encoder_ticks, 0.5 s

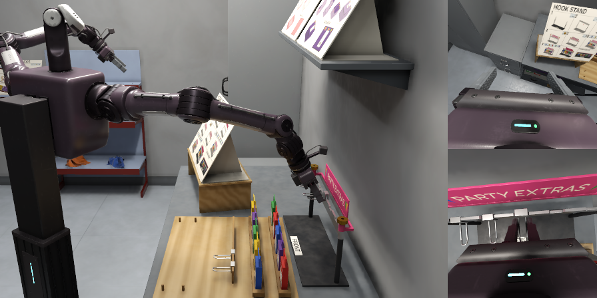R joints 26 98 -52 65 -43 0 126, 360 -815 193, 26 -44 -86, -86 -51 0, 18. L joints 143 59 -121 97 -54 31 97, 586 221 510, 48 -50 -72, -72 -69 0, 110. Torso joints 850. Base. Camera -929 -1209 827, 81 48 -33, 51 -86 0
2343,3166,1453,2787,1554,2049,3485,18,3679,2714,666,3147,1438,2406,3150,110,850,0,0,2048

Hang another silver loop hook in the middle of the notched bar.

2331,3154,1428,2791,1596,2039,3500,10,3679,2713,666,3146,1438,2406,3151,110,850,0,0,2048
